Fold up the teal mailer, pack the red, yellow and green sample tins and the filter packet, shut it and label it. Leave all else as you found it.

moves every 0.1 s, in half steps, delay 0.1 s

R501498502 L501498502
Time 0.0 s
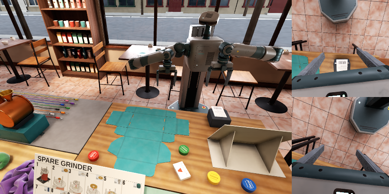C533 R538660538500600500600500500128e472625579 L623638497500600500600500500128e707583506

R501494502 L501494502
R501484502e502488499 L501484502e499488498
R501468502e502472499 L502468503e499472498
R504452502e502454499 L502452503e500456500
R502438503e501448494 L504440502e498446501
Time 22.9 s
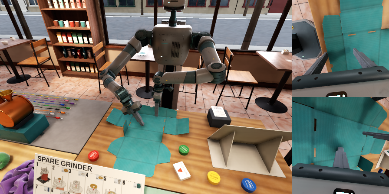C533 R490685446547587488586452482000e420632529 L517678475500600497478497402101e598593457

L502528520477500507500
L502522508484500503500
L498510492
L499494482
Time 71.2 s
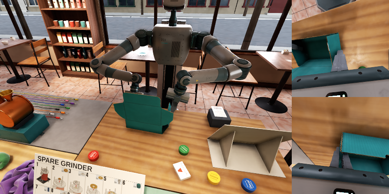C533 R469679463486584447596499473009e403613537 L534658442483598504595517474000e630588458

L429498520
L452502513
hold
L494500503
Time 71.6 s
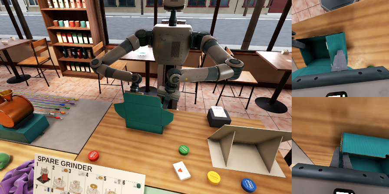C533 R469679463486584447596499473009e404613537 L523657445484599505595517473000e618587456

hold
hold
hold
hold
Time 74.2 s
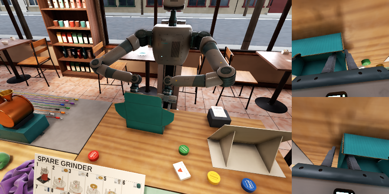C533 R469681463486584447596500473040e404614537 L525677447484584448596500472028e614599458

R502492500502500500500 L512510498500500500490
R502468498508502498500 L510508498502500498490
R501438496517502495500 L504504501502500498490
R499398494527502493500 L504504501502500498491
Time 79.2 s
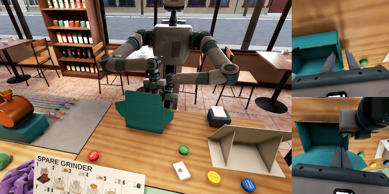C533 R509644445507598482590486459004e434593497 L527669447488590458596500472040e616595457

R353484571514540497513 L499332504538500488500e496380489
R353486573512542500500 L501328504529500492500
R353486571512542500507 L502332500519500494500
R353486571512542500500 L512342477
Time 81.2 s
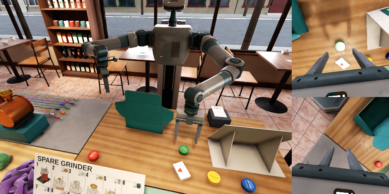C533 R429636482500600500534500406049e387584555 L549664393496599484596500473096e619586456

hold
hold
L502524502
L500550500
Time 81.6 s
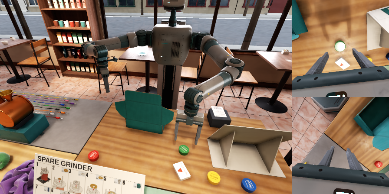C533 R429636482500600500534499406049e387584555 L549665393496599484596500473096e619586456

L500586500
L502600500
L500588502498500502500
L502558502
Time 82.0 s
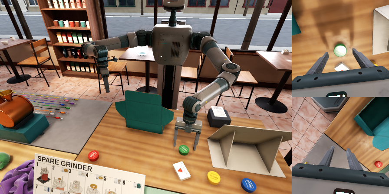C533 R429636482500600500534500406049e387584555 L549679393496599484596500473096e616594457

L502526502
hold
hold
hold
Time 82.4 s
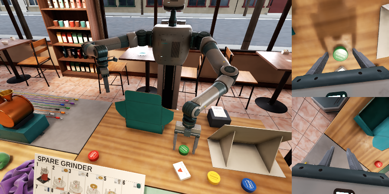C533 R429636482500600500534499406049e387584555 L549685392495598483596500473096e616598458

L503498504500500500460
L503498504500500500460
L502498502500500500460
L502498502500500500460
L502498502500500500490
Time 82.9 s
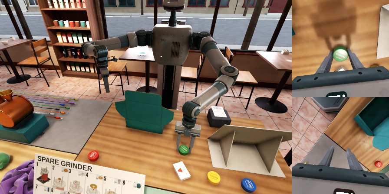C533 R429636482500600500534500406049e387584555 L549685393495598483596500473056e616598458

L502498502500500500490
L502482502500500500490e495486497
L500454502
L497414505
L488380512
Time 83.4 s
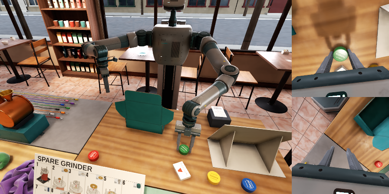C533 R429636482500600500534500406049e387584555 L549682392495598483596500473056e616596458

L478356523e504424489
L469348528e496418491
L466346533e486416491
L464348536e478420492
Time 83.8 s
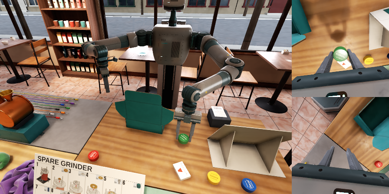C533 R429636482500600500534500406049e387584555 L545660395495598483596500473056e619584456

L462348536e479420498
L462346536
L462348536
L462348536
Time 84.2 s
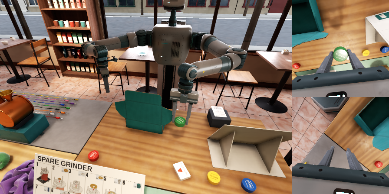C533 R429636482500600500534500406049e387584555 L539634401495598483596500473056e616569455

L459350539e454418507
L452356544e447416510
L436378557
L415414576
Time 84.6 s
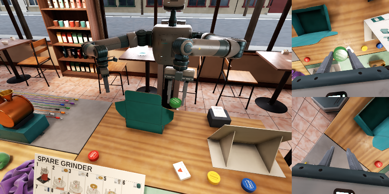C533 R429636482500600500534500406049e387584555 L531608407495598483596500473056e610555456

L396450592
L385476600500502498500
L381490603e399486516
L382496605e398486520
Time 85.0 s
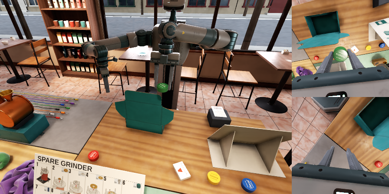C533 R429636482500600500534500406049e387584555 L514596421496598483596500472056e597548458

L382502605e397490524
L384510604e393500527
L398538591e405520523
L424580568e431544511
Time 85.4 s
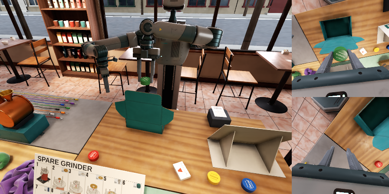C533 R429636482500600500534500406049e387584555 L493597439496598483596499472056e579545462

L455620541e459570498
L481642520e486584489
L496652509e495592487
L501654504e502594489
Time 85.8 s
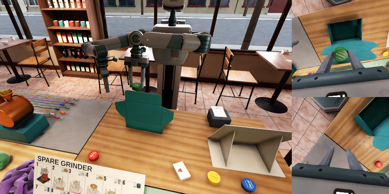C533 R429636482500600500534500406049e388584555 L482615448496599483596499472056e570555463

L503656504e497598493
L503656504e493594497
L503656504
L503658504
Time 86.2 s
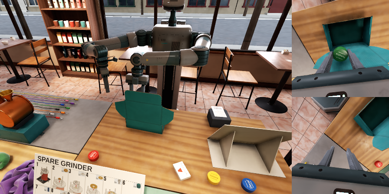C533 R429636482500600499534499406049e388584555 L482642448496599483596499472056e570571461

L502654502
L502654502e489596516
L503632504e491580518
L503590504e489554514
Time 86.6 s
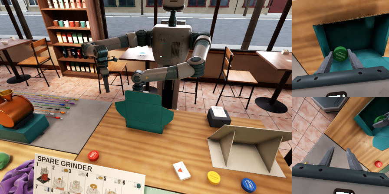C533 R429636482500600500534500406049e388584555 L482670448496599484596499472056e568588463

L503550504
L502524502
L502512502
hold
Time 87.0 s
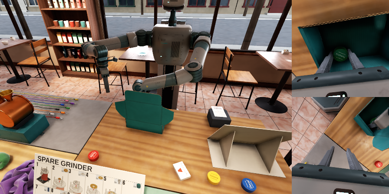C533 R429636482500600500534500406049e388584555 L482683449496598483596499472056e568595464

hold
L502498502
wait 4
L504496501
hold
hold
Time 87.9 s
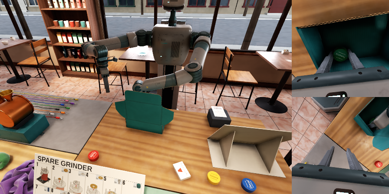C533 R429636482500600500534500406049e388584555 L482684449496598483596499472056e568596465

hold
L502498502500500500515
hold
hold
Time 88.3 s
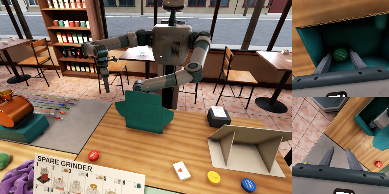C533 R429636482500600500534499406049e388584555 L482684448496598483596499472071e568596464

hold
L500492502
L503468504
L503436506
L503396507
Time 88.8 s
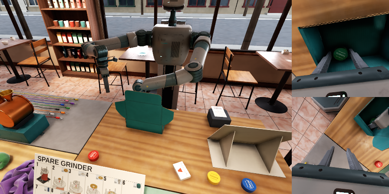C533 R429636482500600500534500406049e388584555 L482681449496598483596499472071e568595464

L506368509e513422485
L510350510500502500500e517412484
L525352511500506500500e525408483
Re501502496 L562384514502518500500
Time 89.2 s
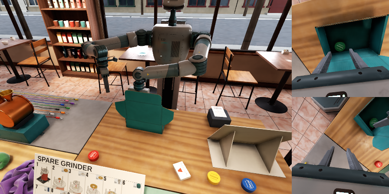C533 R429636482500600500534499406049e388584555 L483659450495598483596500471071e571583461

L604424512504530497505
L639464512504540497500
L656492515504544497507
L658506518504546499500
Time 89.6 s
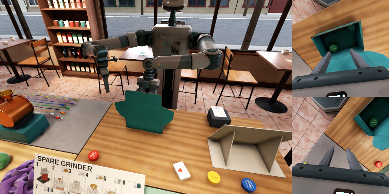C533 R429636482500600500534499406049e387584555 L500646452493599484589499455083e587572457

L656510518504546499508
L651512501502546500500e660506506
L644512474502544498507
L619510430502542498500
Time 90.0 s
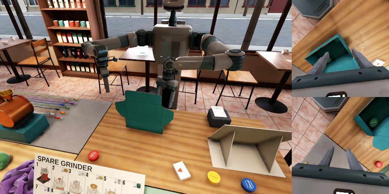C533 R429636482500600500534499406049e387584555 L527647453489599488573500432098e615573455

L591510393502536500506
L568508367500532500500
L558508356500530500505
L553504353498528500500e509508502
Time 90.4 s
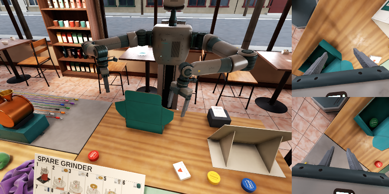C533 R429636482500600500534499406049e387584555 L542649435487599491557500418109e633574458

L551504354498528500505e491506498
L549504352496526501500e476510494
L545504355496526503509e459514490
Re503504493 L538502372496522503500
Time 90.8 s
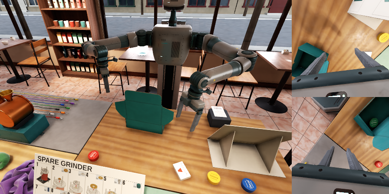C533 R429636482500600500534499406049e387584555 L551650409485599494542501409123e634576458

L531504400496518501500
L519502441
hold
hold
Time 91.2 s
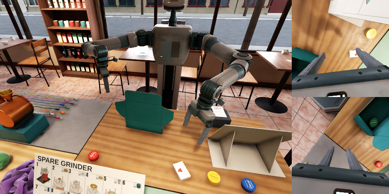C533 R429636482500600500534500406049e387584555 L555651393484599495532501405123e627578457

hold
L502498500498500500500
hold
hold
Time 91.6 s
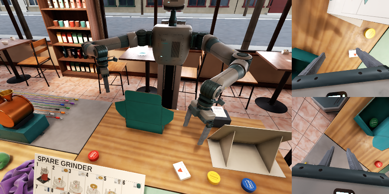C533 R429636482500600500534499406049e387584555 L555651392484598494532500405123e627578457

hold
B507498497
B518496493
B529493489
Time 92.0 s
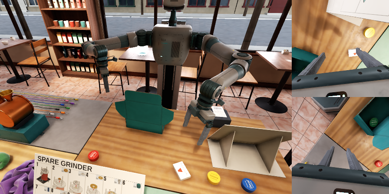C533 R428635482500600499534499406049e387584555 L554650391483598494532499405123e626578456

B538491485
B544490483
B544490483
B541490484
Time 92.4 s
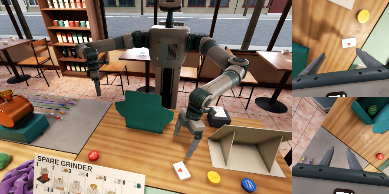C533 R415637471500600500530500404049e379584547 L536652374483598495527500404123e613578438

B534491486
B524494490
B512497495
hold
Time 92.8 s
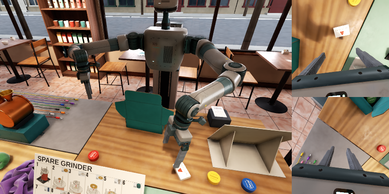C533 R404637464500600500526500403049e370584541 L522651363484599496524500403123e601578422

hold
hold
hold
hold
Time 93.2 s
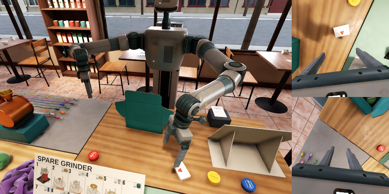C533 R405636465500600499526499403049e370584541 L523651364483598495524499403123e600578421

hold
hold
hold
hold
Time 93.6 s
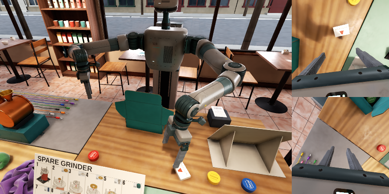C533 R405636464500600500526500403049e370584541 L523651363483598495524500403123e600578421

hold
L521522500500498500500
L542550500500496500500
L570586498500492500500
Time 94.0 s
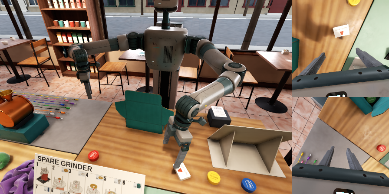C533 R405636464500600500526499403049e370584541 L524653363483599495524499403123e600578421

L584610497501490502500
L579630498501490502500e537566512
L560636499
L535608500500496500500
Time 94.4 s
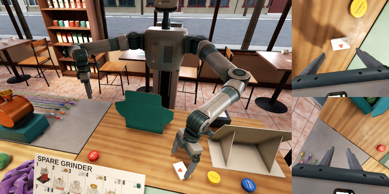C533 R405636464500600500526500403049e370584541 L537673362483598495530500404123e609588424

L517570501
L505532503
hold
L502500501
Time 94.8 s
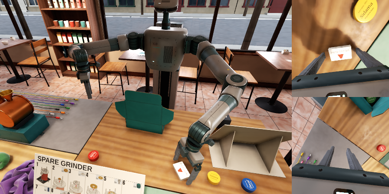C533 R405636464500600500526500403049e370584541 L540685362483598495531500405123e609596425

hold
hold
L501498502500500500494
hold
hold
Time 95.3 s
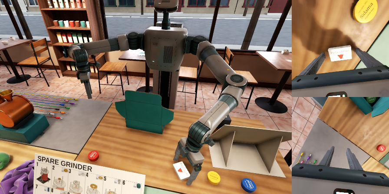C533 R405636464500600500526500403049e370584541 L540685362483598495531500405122e609596425

L502498501500500500494
hold
L502498501500500500494
hold
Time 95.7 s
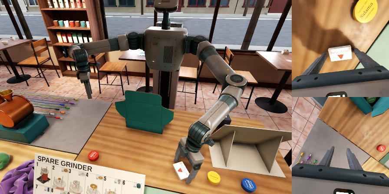C533 R405636464500600500526500403049e370584541 L540685362483598495531500405111e609596425

L501498502500500500494
hold
L501498502498500501494
hold
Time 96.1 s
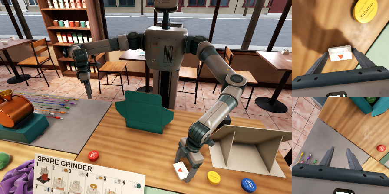C533 R405636464500600500526500403049e370584541 L540685362484599495531500405099e609596425

L502498501500500500494
hold
L502498501500500500494
hold
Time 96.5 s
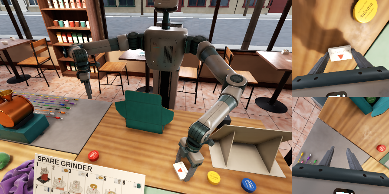C533 R405636464500600500526500403049e370584541 L540685362484598495531500405087e609596425

L501498502500500500494
hold
L501498502500500500494
L502482501
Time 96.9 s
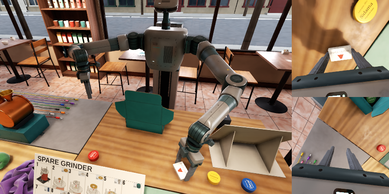C533 R405636464500600500526500403049e370584541 L540685362484599495531500405084e609596425

L502452501
L500412508500498500500
L494378523500494500500e526438497
L490356538502490499500e528420496
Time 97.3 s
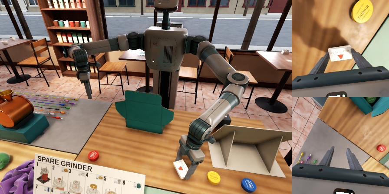C533 R405636464500600500526500403049e370584541 L540678362484598494531500405084e611592425

L487346549502486499500
L485346556502486499500
L486348558502484499500
L484348559502484499500e511424503
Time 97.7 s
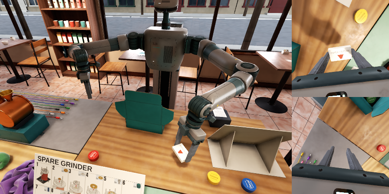C533 R405636464500600500526500403049e370584541 L538653370484598493538499407084e617578425

L486346558504484499500e503420503
L484346559504484499500e497416505
L484346559504484499500e492416507
L483350563502482499500
